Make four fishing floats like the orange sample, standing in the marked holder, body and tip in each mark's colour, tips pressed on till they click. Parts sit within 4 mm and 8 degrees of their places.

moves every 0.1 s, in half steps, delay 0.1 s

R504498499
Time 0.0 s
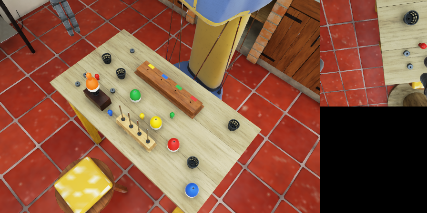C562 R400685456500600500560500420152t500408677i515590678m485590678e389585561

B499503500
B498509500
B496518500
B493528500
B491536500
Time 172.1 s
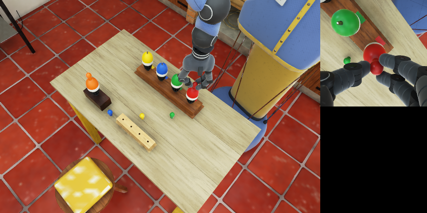C562 R539699382503600500600497504009t500484676i515518677m485515677e476571460

hold
hold
hold
R502502500
R502506500t500511496i500490497m500492497
Rt500504499i500497499m500497499
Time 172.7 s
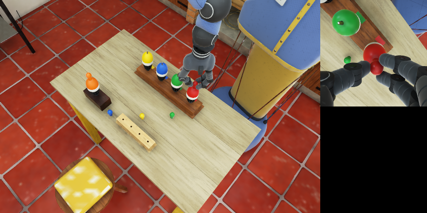C562 R539698382503600500600497504009t500484676i515518677m485515677e476570460

R504498499t500499500i500501500m500501500
Rt500498500i500502500m500502500
Rt500497500i500503500m500503500
hold
hold
hold
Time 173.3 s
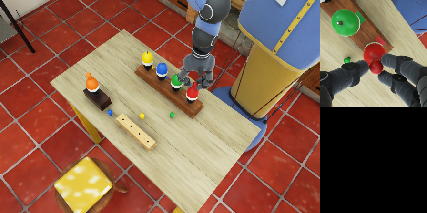C562 R539699382503600500600497504017t500480677i515521678m485519678e476571460

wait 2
R502480500
R499458496t500497500i500502500m500503500
R486440486t500496500i500501500m500504500
R468440475t500496500e510466523
R452476461500500502500e503488506
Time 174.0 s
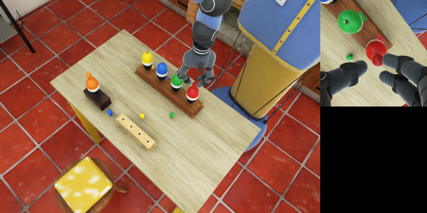C562 R538691380503600500600497504021t500478677i515523678m485521678e477566463

R442522454i500501500e494520485
R447558458t500499500e488542474
R459576468500500502500e486552472
R472586478e485562470
R481588483499500504500e486562472
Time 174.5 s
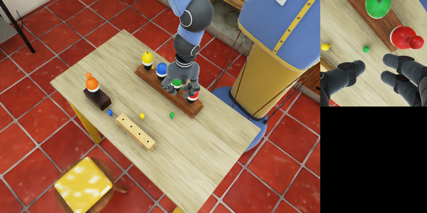C562 R523698370503600501600497504025t500475677i515523678m485523678e476571459

R488590490e486562474
R493586493m500501500e487558480
R495574495
R499560496498500502500
R502546500
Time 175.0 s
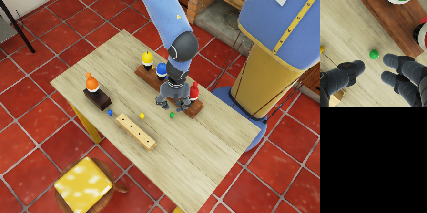C562 R519722367501600501600499504026t500475677i515524678m485523678e473586451

R504530499
R504514499
hold
hold
R502512502
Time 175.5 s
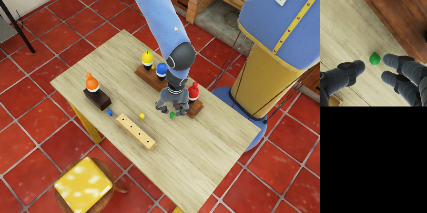C562 R519729367501600500600499504026t500475677i515524678m485524678e472592450

R502526502
R502530502
R502526500
R502520500e501514492
R504514499
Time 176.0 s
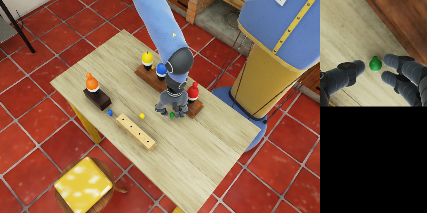C562 R519736367501600500600499504026t500475677i515524678m485524678e472596448

R504504499
hold
hold
R502498500t500505500i500496500m500496500
hold
Rt500505500i500496500m500496500
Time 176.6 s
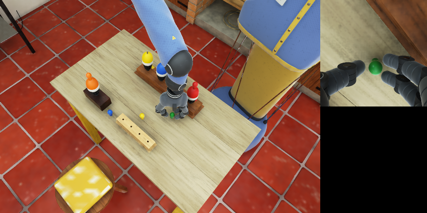C562 R519738367500600500600500504024t500476677i515523678m485523678e472597448

Rt500505500i500496500m500496500
Rt500505500i500496500m500496500
Rt500502500i500496500m500496500
Ri500499500m500499500
Rt500505498i500498499m500498499
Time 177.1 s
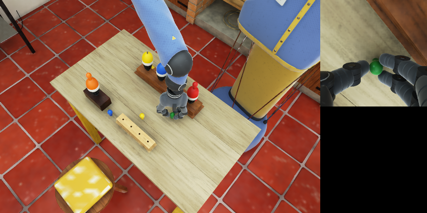C562 R519738367500600500600500504013t500482677i515518678m485518678e472597448

Rt500507497i500497498m500497498
hold
R502482500t500506498i500495499m500495499
R504454499
R504426499
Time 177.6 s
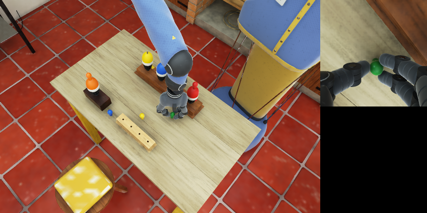C562 R519737367500600500600500504012t500483676i515518678m485518678e472596448

R504404501e509438521
R503396510e510430529
R508396523e509432543
R508402541502500500500
R511414559
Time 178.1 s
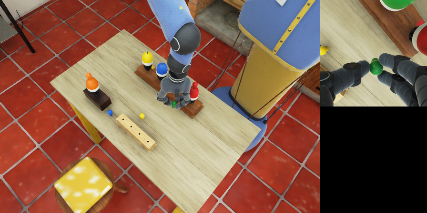C562 R519712369500600499600500504012t500483677i515517678m485518678e474579456

R513428573
R514440581
R514456577
R515474569e500484565
R512490551
